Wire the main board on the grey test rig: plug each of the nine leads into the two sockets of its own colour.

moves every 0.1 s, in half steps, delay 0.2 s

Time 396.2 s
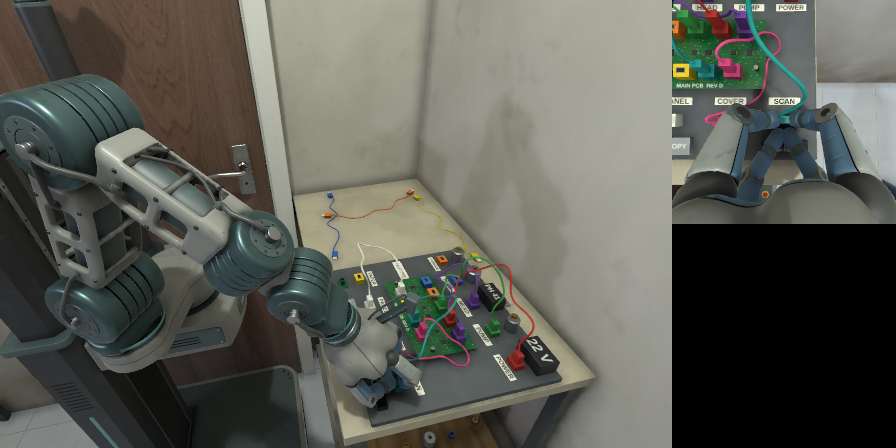C534 R519629332546588510453534418008t500481656i521500657m500509652r490500652e435526338

Ri478503488
Rt501512494i478503488
Ri478503488
Ri478503488
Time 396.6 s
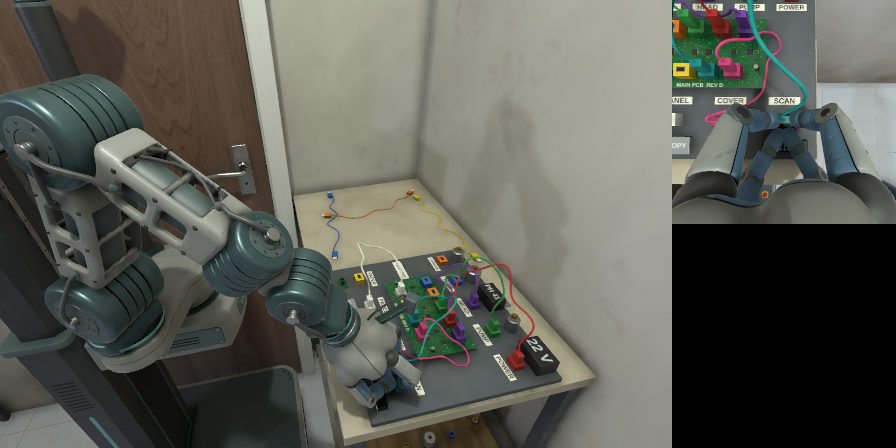C534 R519629332546588510453534418008t500482655i521500657m500509652r490500652e435526338

R496506499501500504500t501516491i472503483m500484489r517500489
R496508499t501517491i470503482m500483488r518500488
R496510499i470503482m500482488
R494512498t501517491i470503482
R494514498t501517491i470503482m500483488r518500488
R496514499t501517491i470503482
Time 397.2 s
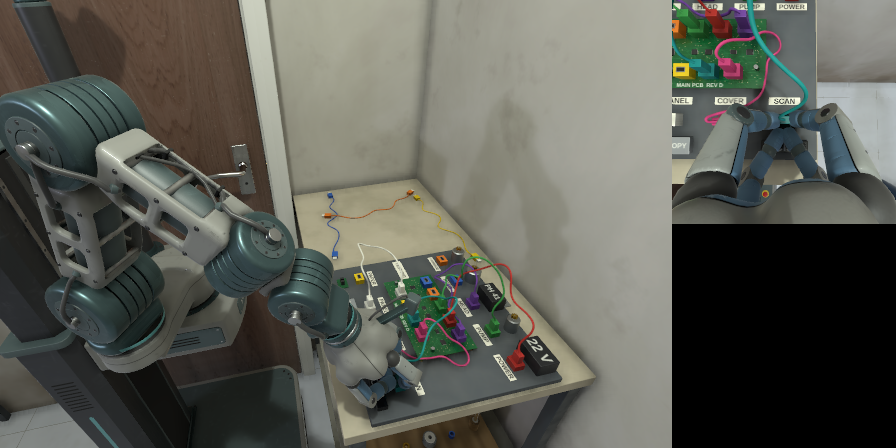C534 R519629332546588510453534418007t500482655i520500657m500508651r490500652e435526338

R496512499t501517491i470503482
Rt501517491i470503482
Rt501517491i470503482
Rt501517491i470503482
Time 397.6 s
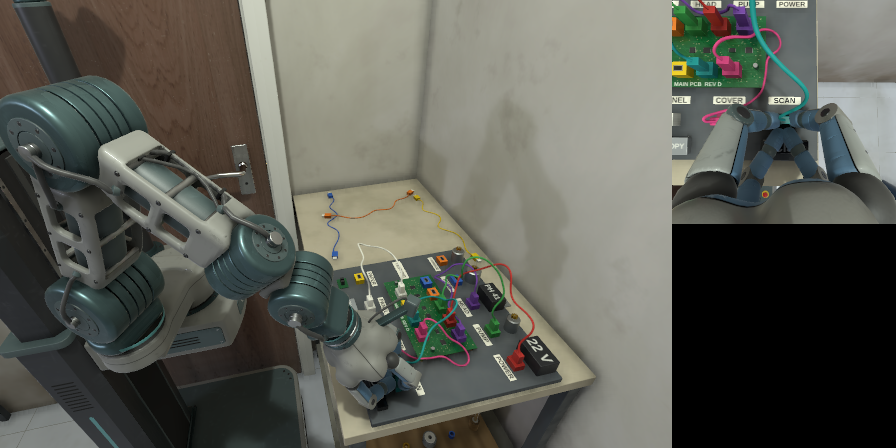C534 R519630332546588510453534418007t500482655i520500656m500508651r490500652e436526337

Rt501517491i470503482
R496508499499502502500t501516491i471503482m500484489r517500488
R496506499499508502500t501515492i472504484m500485490r516500490
R496500501501512502500t501515492i473504484r515500490
R498498501501512504500t501514493i474504485m500486491
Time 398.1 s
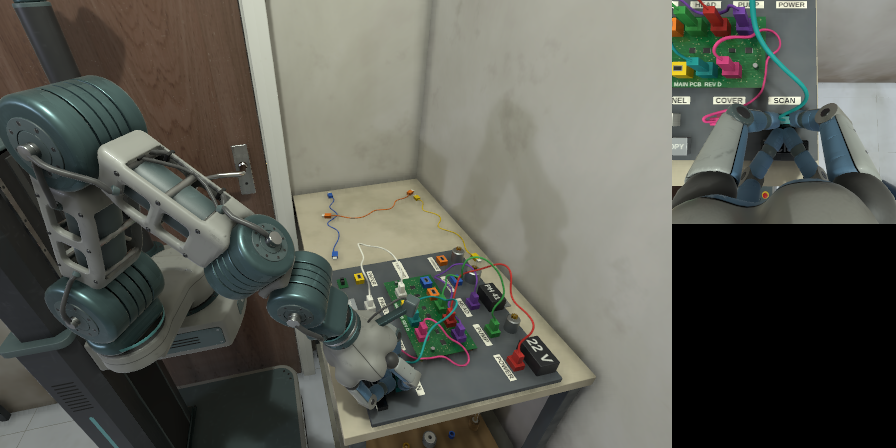C534 R519630332547588509452534419007t500482655i520500657m500508651r490500652e435526338

R498498499t501514493i474504485m500487491r514500491
R499496498499490502500t501514493i474504485
R499494496500478500500t501513493i474504485
R499494496500480500500t501513493i474504485m500487492
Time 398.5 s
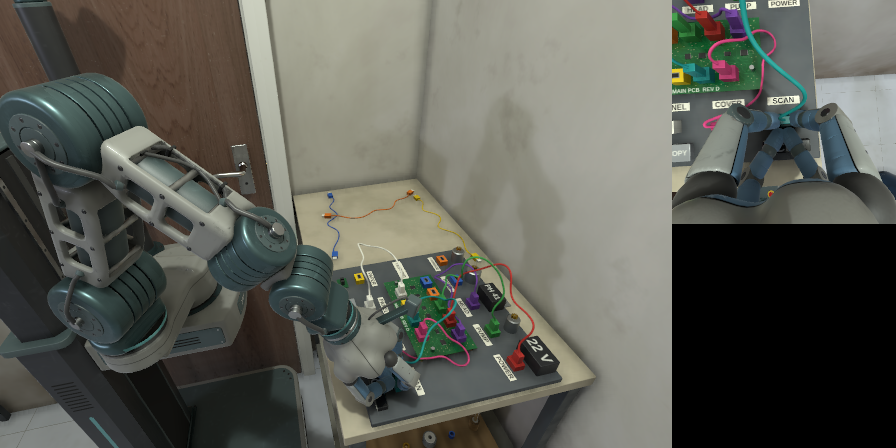C534 R519630332545589508450533420007t500482655i521500657m500508652r490500652e435526338

R499496498500490500500t501514493i475504486
R498496499500502500500t501514493i475504486
R498496501500510500500t501514493i475504486r513500492
Rt501514493i475504486
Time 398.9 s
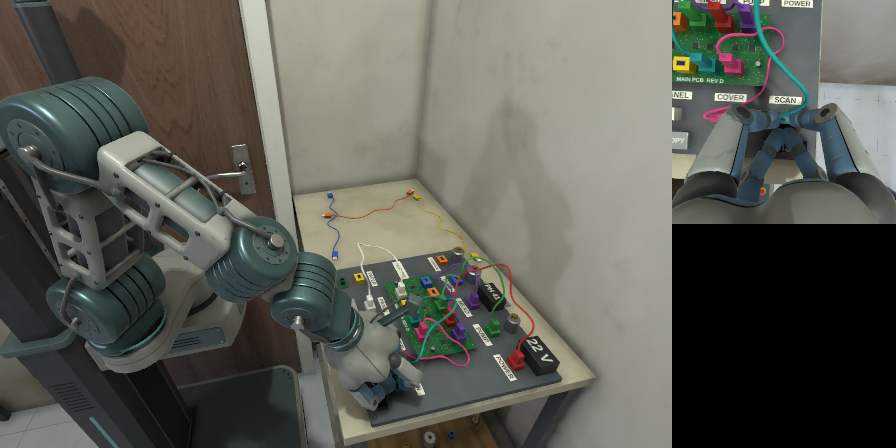C534 R519630332544589511455533417008t500481656i520500657m500508652r490500652e436526337

Rt501514493i475504486
Rt501514493i475504486
Rt501514493i475504486
Rt501514493i475504486
R498500501501502498500t501514493i475504486
R498506501500506500500t501514493i475505486
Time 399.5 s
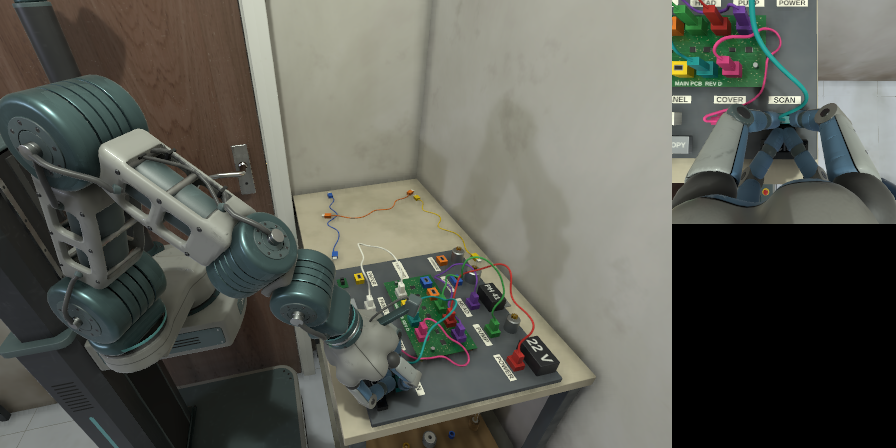C534 R519630332545589510453533418008t500482656i521500657m500508652r490500652e436526338

R498512501500510500500t501514493i475505486
R497516503499510502500t501514493i475505486
R498516501499506502500t501513493i475505486
Rt501513493i475505486
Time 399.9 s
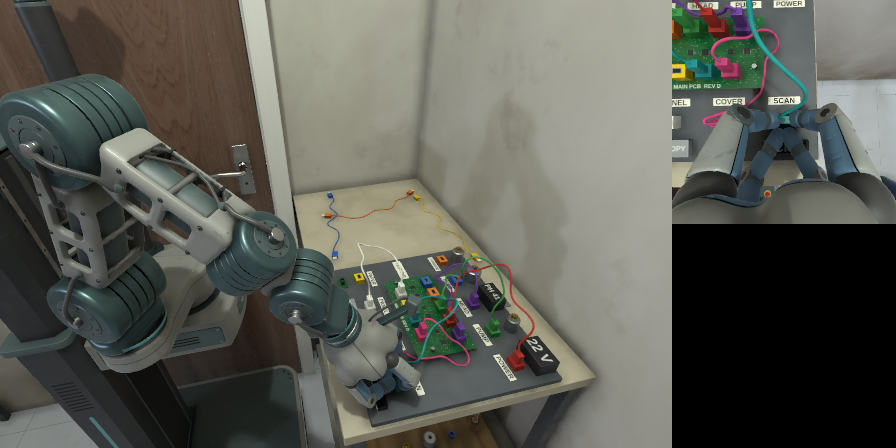C534 R519630332547588508449534421007t500482655i521500657m500508652r490500652e436525338

R498512499t501513494i475505486
R498506499501498504500t501513494i475505486
R498502499499498510500t501513494i475505486
R500500500499500520500t501513493i475505485
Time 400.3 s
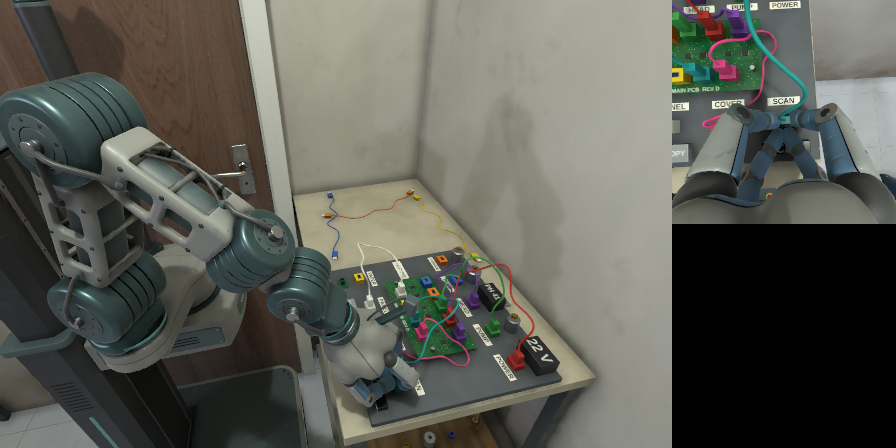C534 R519630333547588507449534421007t500482655i521500657m500508652r490500652e436525338

R500500500496502528500t501513493i475505485
R500500500496500530500t501512494i476503486m500488492
R499500502498500522500t500506497i488502494m500494496r506500496
Rt500499500i501500500m500501500r499500500
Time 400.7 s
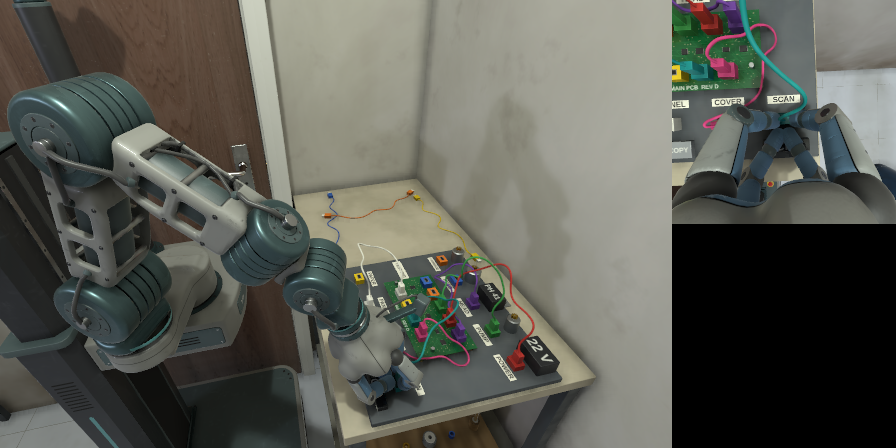C534 R519630332535594506445525420007t500482655i521500657m500508652r490500652e440526339

Rt500497500i502500500m500502500r498500500
Rt500497500i502500500m500502500r498500500
R500502500499500502500
Rm500501500
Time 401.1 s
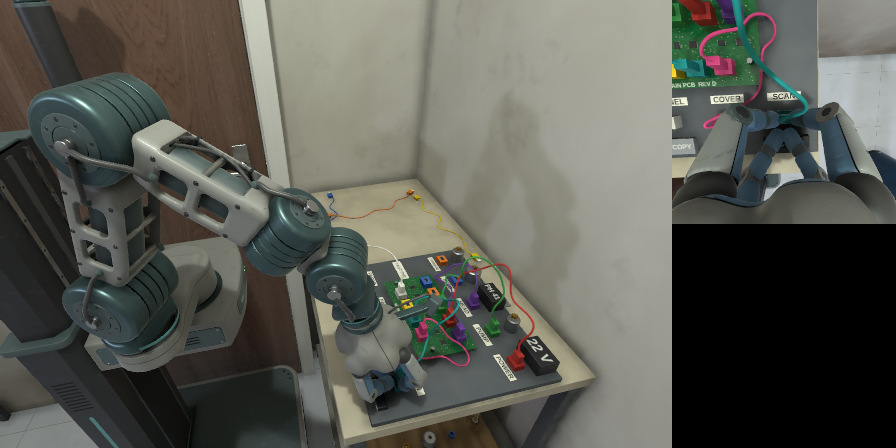C534 R519630333528596505443521420013t500479656i524500657m500511652r487500653e442526340

R496490499r499500500
R490472499i500500499
R480456497
R474448497500498500500t500501500
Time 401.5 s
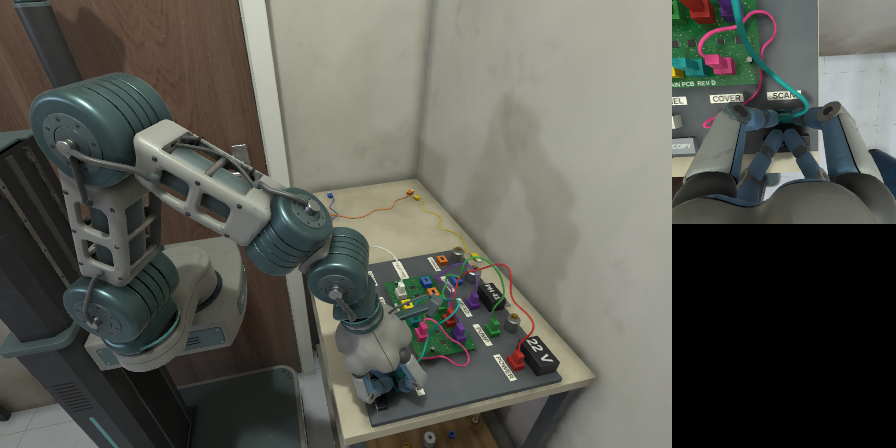C534 R518627332527596505443520420015t500478656i525500657m500512652r486500653e440525340

R475438501501496498500t500499501m500507502r495500502
R482426512499490496500t500498501i501500501m500510504r492500503
R489414524498482493500t500497501m500510504r491500503
R494404536496476493500t500497501m500508503r493500503
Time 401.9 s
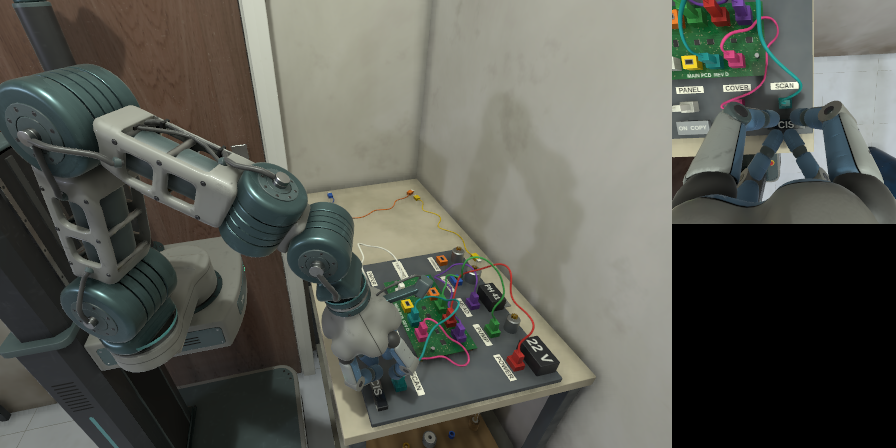C534 R513614333529595505447521418020t500478656i525500656m500517654r482500654e429523342

R502418554488456492500
R513446574479432492500m500503501r497500501
R525474590472416494500
R529486597469410493500
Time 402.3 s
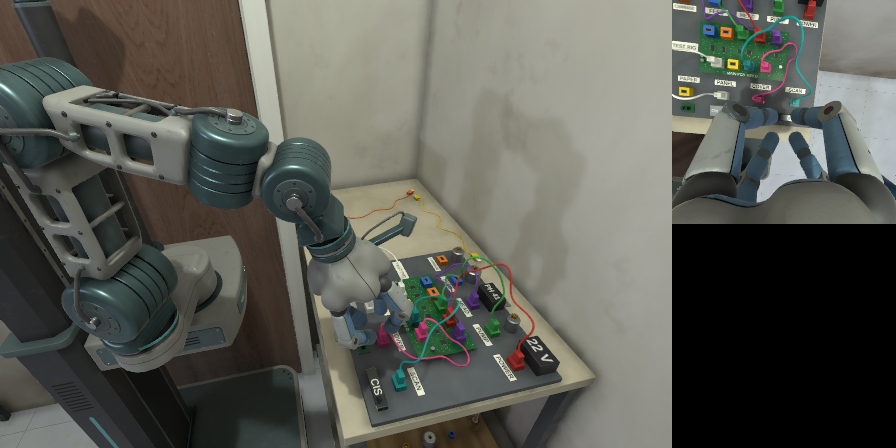C534 R513598344533594507476516404030t500475657i526500657m500524657r476500657e421522345

R531492600467408493500
R531492600466406495500
R532490602466406495500m500501500
R531490604468408495500
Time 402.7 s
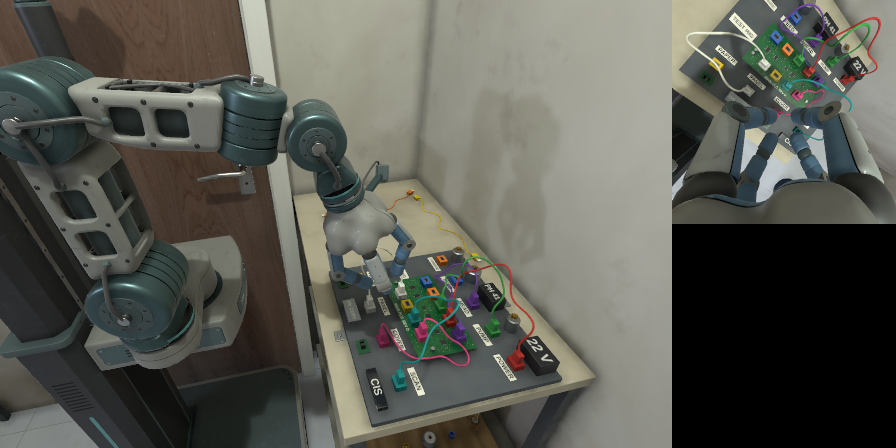C534 R519595364533594507542492409031t500475657i526500657m500525657r475500657e427522346

R531490606469408493500
R532492609467408493500
R532492610467408493500
R530492610469410493500t500498500i502500500m500502500r498500500
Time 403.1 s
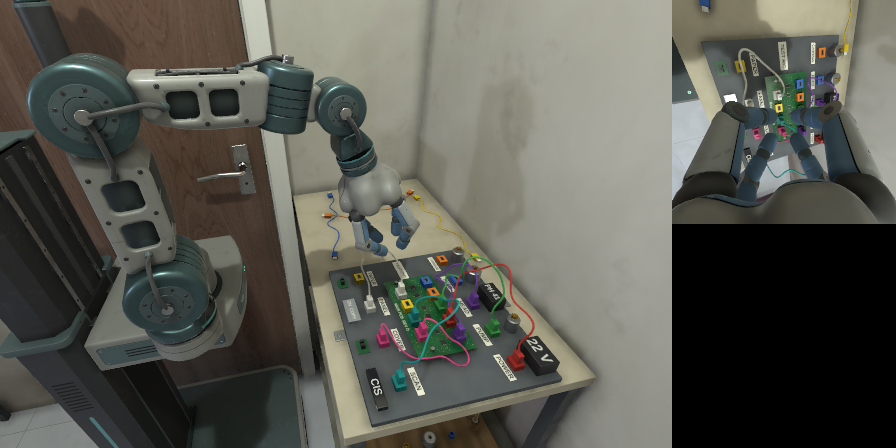C534 R524593384533594507584475451032t500475657i526500657m500525657r475500657e439522352

R533502607474414497500
R538516602480418499500e568516554
R543528599485420500500
R544534595490424499500
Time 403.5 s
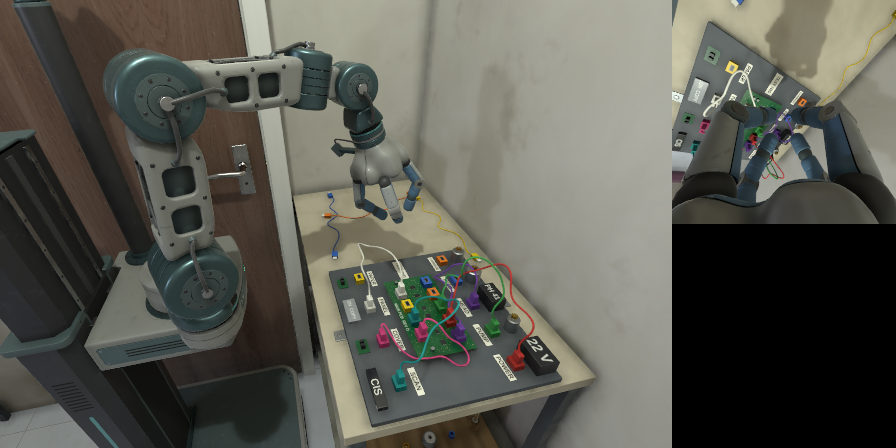C534 R532594410530595508592468524035t500473657i527500657m500527657r473500657e453523363

R548532598494424498500
R547530600495422496500
R543522599497422495500
R543520601498420493500
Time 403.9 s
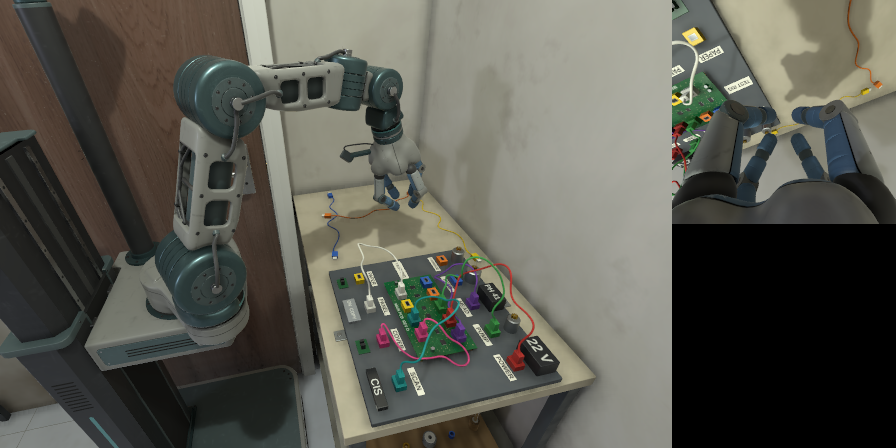C534 R539600428524596516569471566035t500473657i527500657m500527657r473500657e469529375

R545518602500420492500
R543518601503420488500e576550554
R540518602504420487500
R540520602507418483500
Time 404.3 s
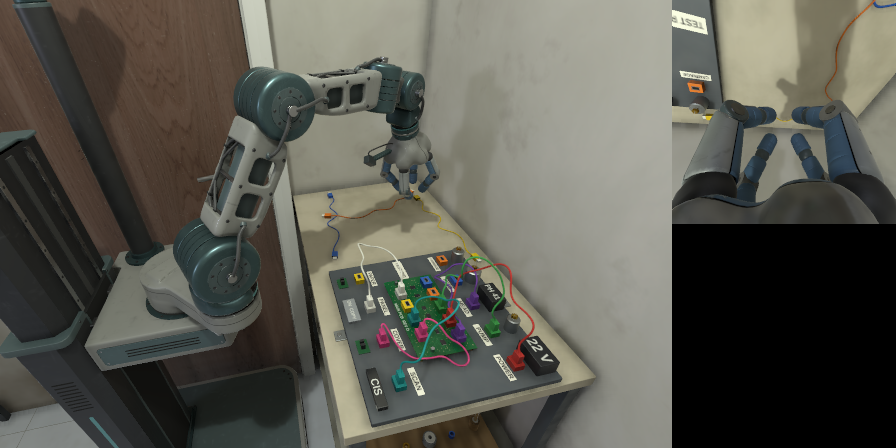C534 R549604453515595528512470595035t500473657i527500657m500527657r473500657e484537388

R539532600507420481500
R537548593509426482500
R533558584509432482500
R531562577512438480500
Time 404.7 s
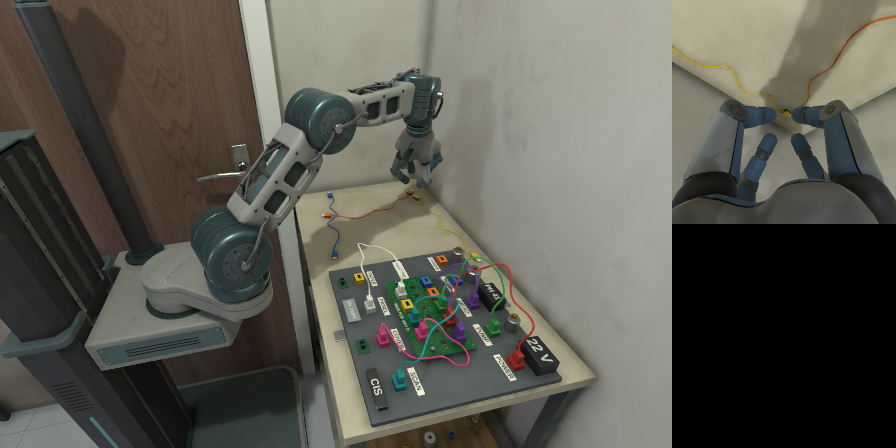C534 R556611474507592538455469584035t500473657i527500657m500527657r473500657e500549402

R527558566511446482500
R522548554509456484500
R515532535507472489500
R506514516504488495500
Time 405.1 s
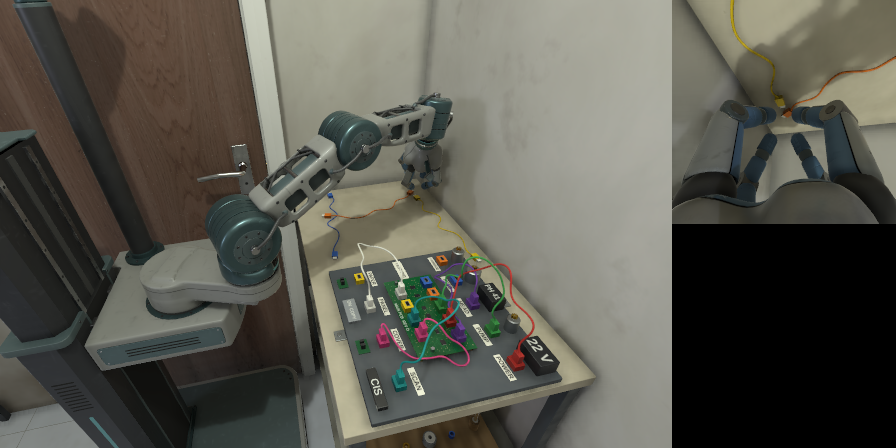C534 R560622487501589545425471559035t500473657i527500657m500527657r473500657e510563414

hold
hold
hold
R501502498502500501500
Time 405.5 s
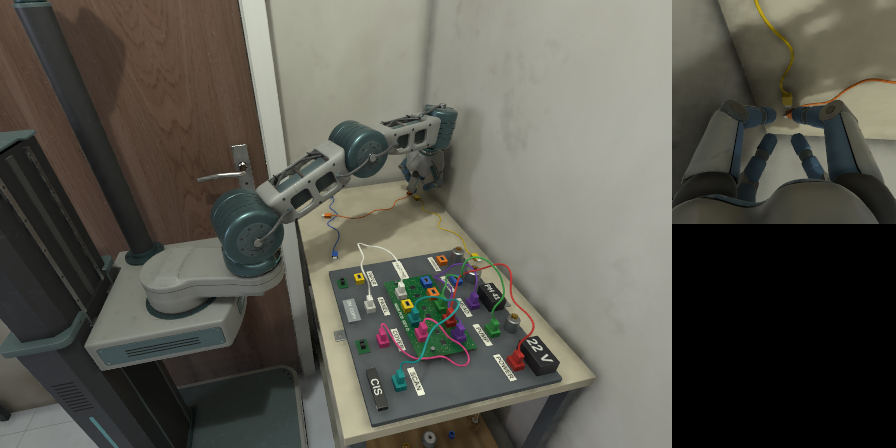C534 R562625491500588547419473551035t500473657i527500657m500527657r473500657e511565415

R501514498512500501500
R501526498520498503500
R501528496518498503500
R500524500512500501500
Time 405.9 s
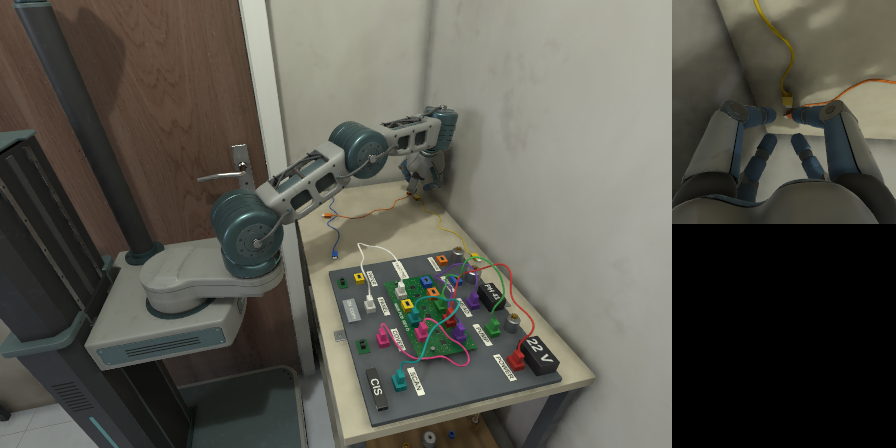C534 R561627491499586552419469549035t500473657i527500657m500527657r473500657e512567412

R498522501
R498518499t500504500i495500500m500496500r504500500
R500514500
R500510500t500504500i495500500m500496500
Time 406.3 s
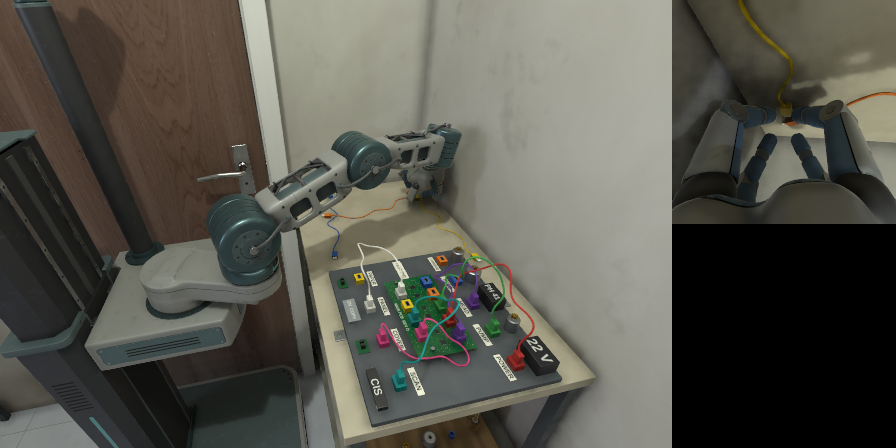C534 R561632491498582558419465547034t500473657i527500657m500527657r473500657e512569410

R502508499t500504500i497500500m500495500r504500500
Rt500502499i498500499m500497499r503500499
R502506501t500502499i498500499m500497499r503500499
hold
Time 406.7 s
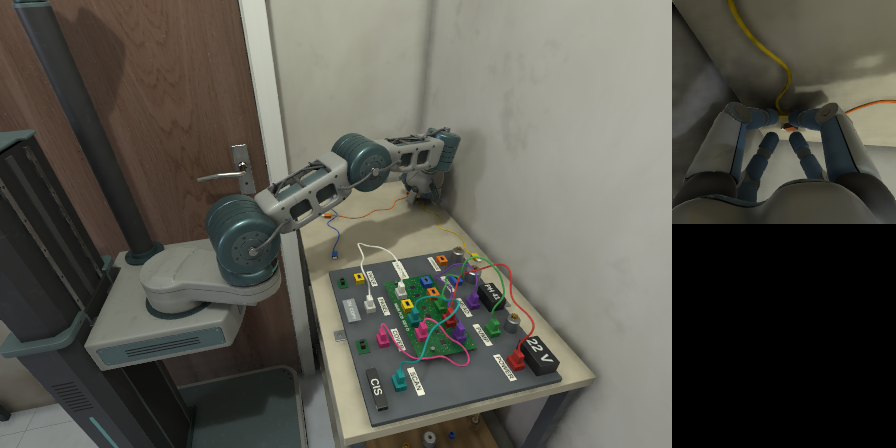C534 R561633491498582558419465547025t500478657i521500657m500522657r477500657e512570410

R502506501i499500500m500499499r501500499
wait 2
R500504500
R500502500
R502500501
R502498501
R501496498
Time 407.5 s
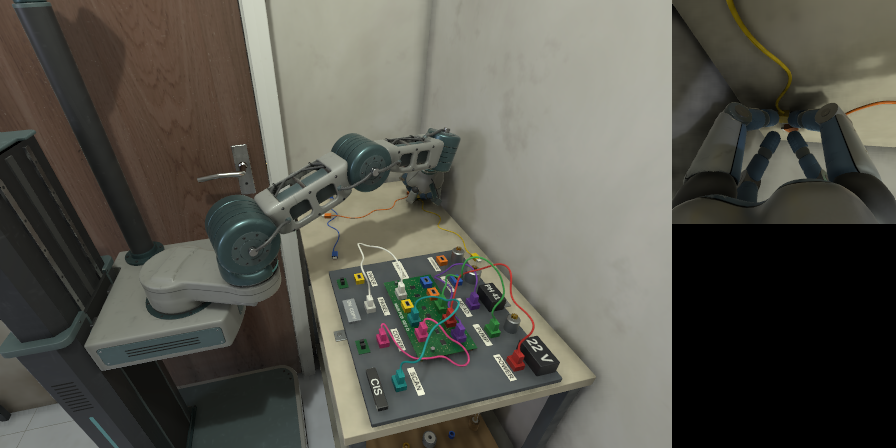C534 R561633491498582558419465547023t500478657i521500656m500520656r480500656e512570410

R501494498
R500490500
R499486502t500502499i497500499m500499500r501500500
R499484502
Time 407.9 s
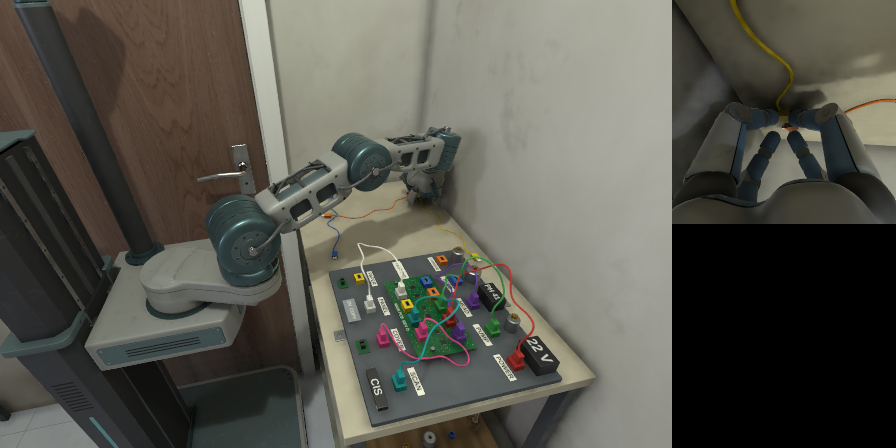C534 R562632491498582558419465547023t500478657i521500657m500520656r480500656e512569410

R500482500
R500482500
R500488500
hold
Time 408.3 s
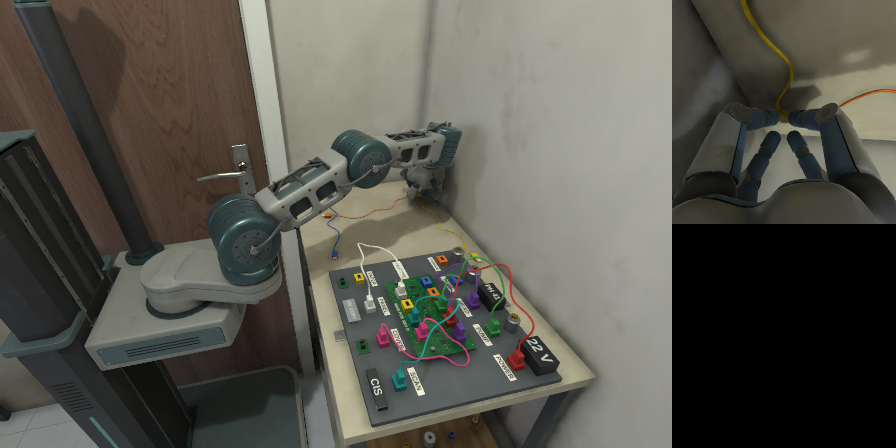C534 R562628491498582558419465547022t500478657i521500657m500519656r481500656e512568410

hold
R481478503486512505500e481480509
R459454505475524508500e462456518
R440434513465536507500
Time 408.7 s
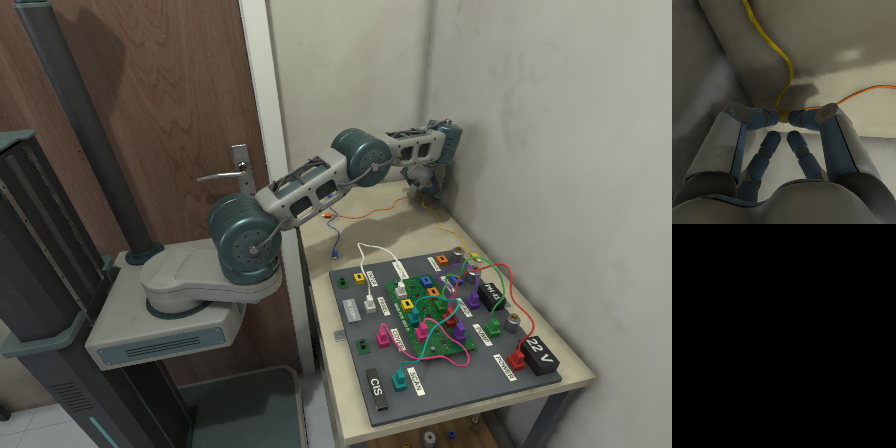C534 R561627491499584555421466551022t500478657i521500657m500519656r481500656e511566410

R435430511461542506500
R423430501461546506500
R413438486464548503500
R407452468473546501500
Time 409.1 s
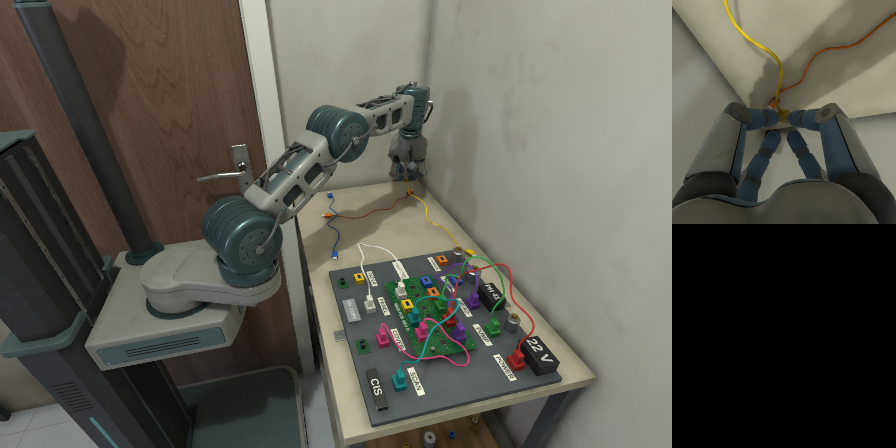C534 R547614492507595531441479578022t500478657i521500657m500519656r481500656e497554417

R403470454482540499500
R404484442488534497500
R405492437491530495500
R407494437493530496500e423460448
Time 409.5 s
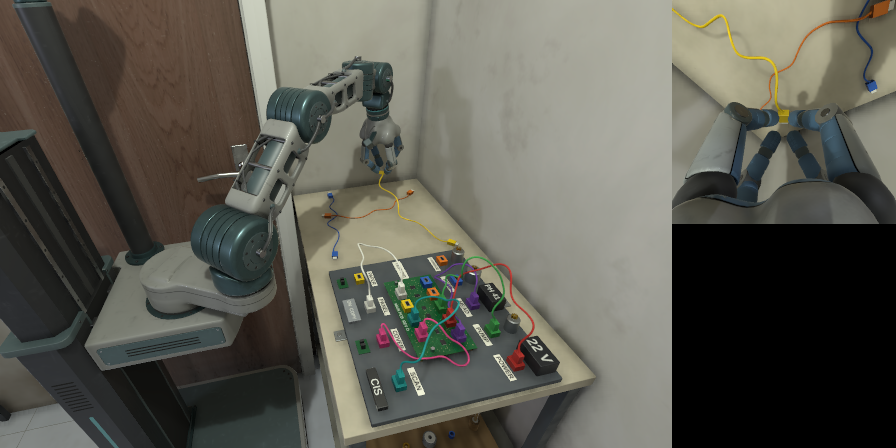C534 R528607483515598515466491594022t500478657i521500657m500519656r481500656e479544413

R407498437495528496500e428466445
R408500433496528493500e427466442
R415500431497528487500
R434504432503528476500
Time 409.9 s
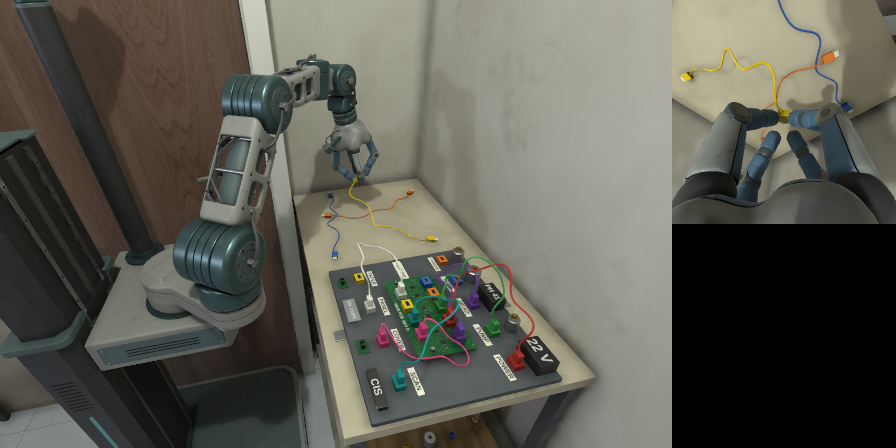C534 R508606467523597508488495599022t500478657i521500657m500519656r481500656e464536400

R456510434505526466500e437466443
R482512443507520460500e455472459
R508514457507514458500e474478474
R524518459508512457500e485486486
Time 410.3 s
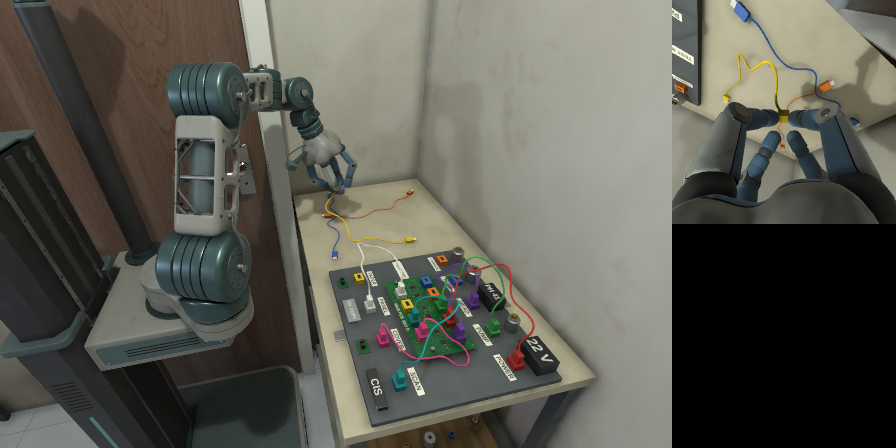C534 R501607455544590507502491600022t500478657i521500657m500519656r481500656e451529388

R534520451509512459500e491490493
R550522439511516468500e505490491
R563524428512518480500e516490488
R573526425510520492500
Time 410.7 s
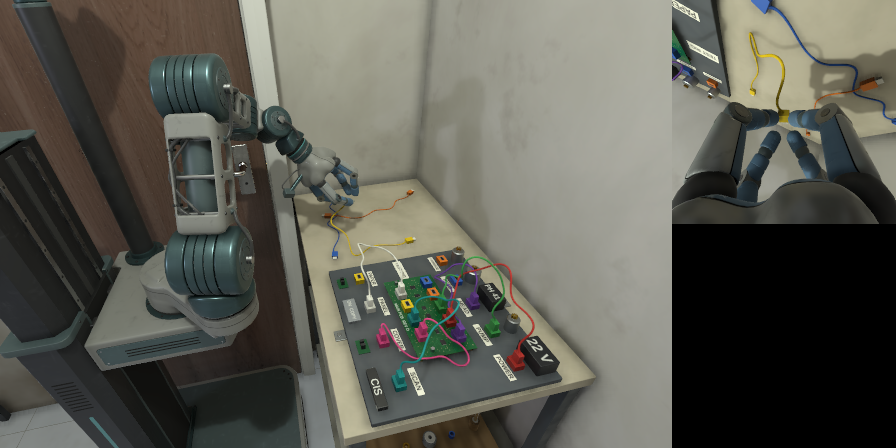C534 R511611443569572508509480598022t500478657i521500657m500519656r481500656e449526385

R571526422509520498500
R569532424503522503500
R568538427498522506500
R562540440493522509500
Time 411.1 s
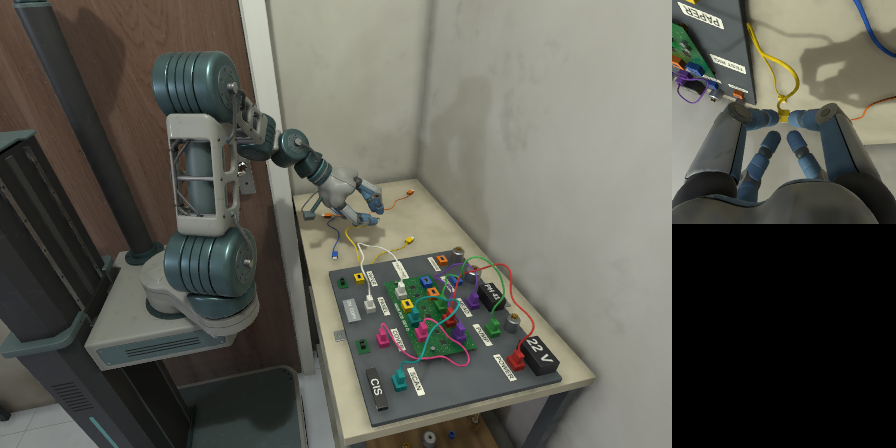C534 R524617429571571502522475595022t500478657i521500657m500519656r481500656e453526382

R551540450491520510500
R539534463490518508500
R531528471490514506500
R517526484
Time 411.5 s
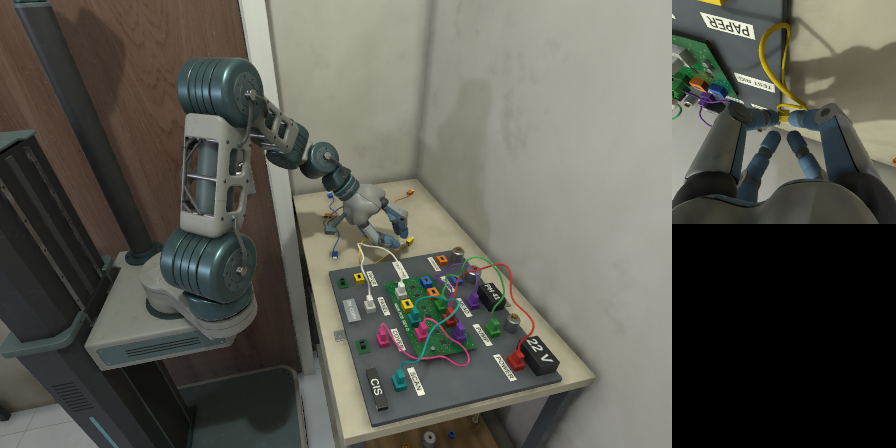C534 R536626417565575486538484591022t500478657i521500657m500519656r481500656e461529387

R506524493
R499520498
R498516499
hold
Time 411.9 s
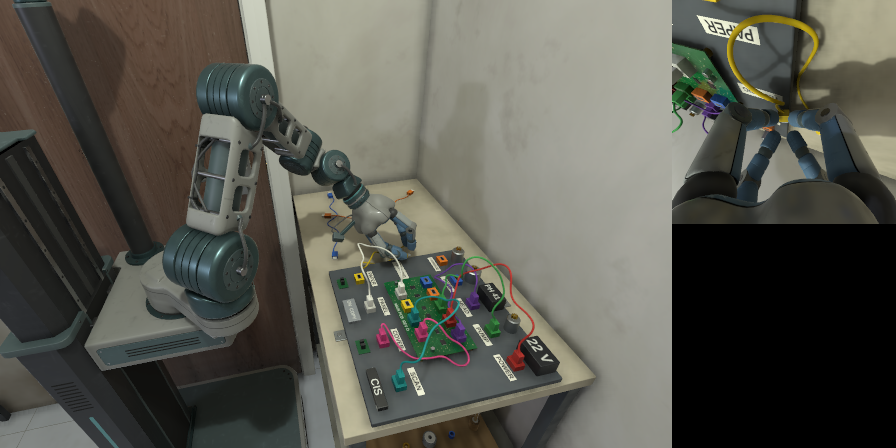C534 R538630416564575484540485591022t500478657i520500657m500519656r481500656e464532391

hold
hold
R499508504502498494500
R496512507504496487500i499499500
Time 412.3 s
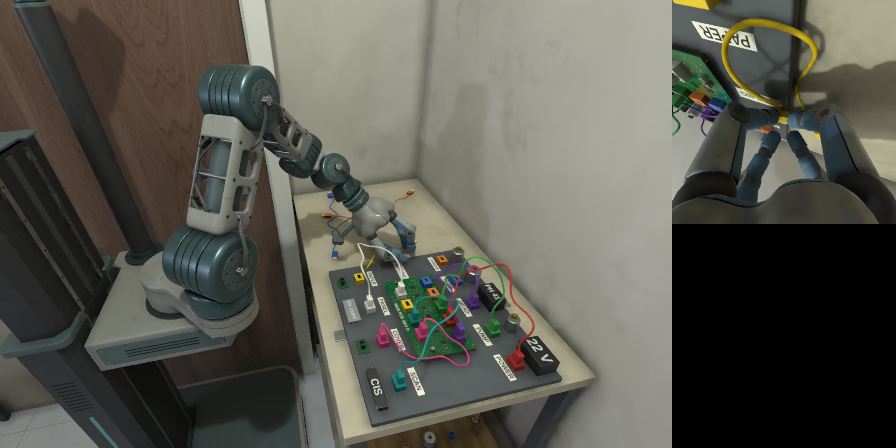C534 R538631415565575484540485591023t500477657i519500656m500519656r481500656e464532391

R495512505503492480500t500503499m500499499r501500499
R495516505504490478500t500504499i499500500
R495518505504494487500
R496520505504496495500r501500500
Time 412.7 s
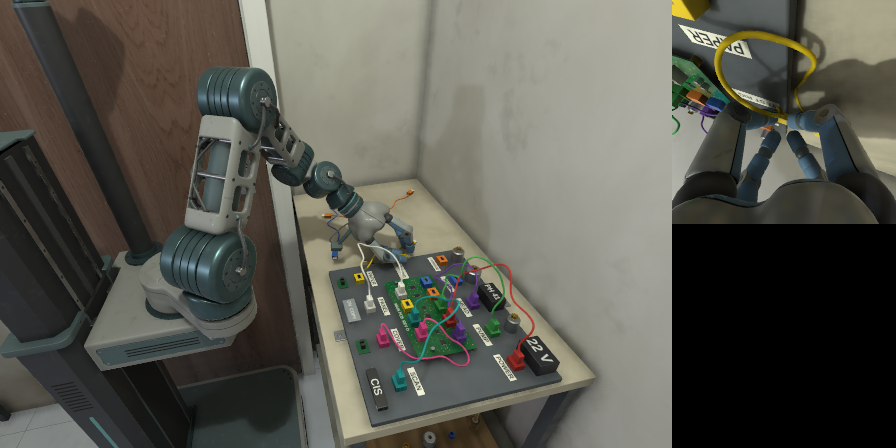C534 R537631416575565489533478592022t500476657i517500655m500518655r482500655e462534394

R498518506
R500514506
R500508506501500502500
R500500506
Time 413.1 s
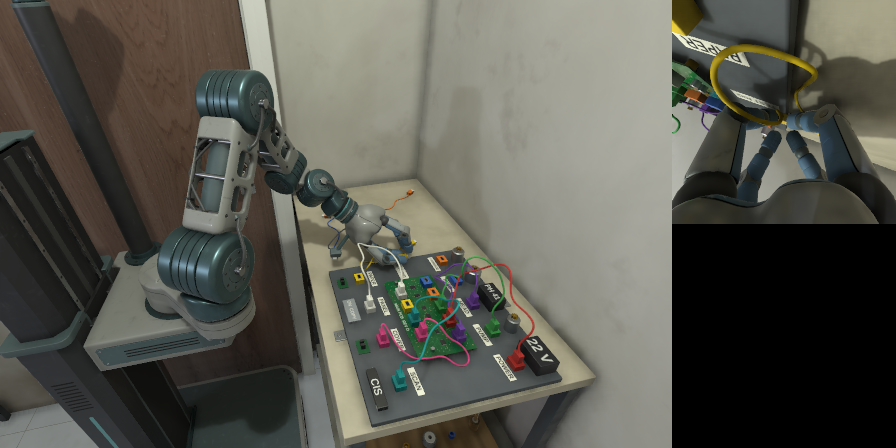C534 R537631416576564490532477592022t500476657i517500655m500518655r482500655e462534395

R498490506
R499482504
R500478500t500503499m500501501r499500501
R501478498i498500499r498500501
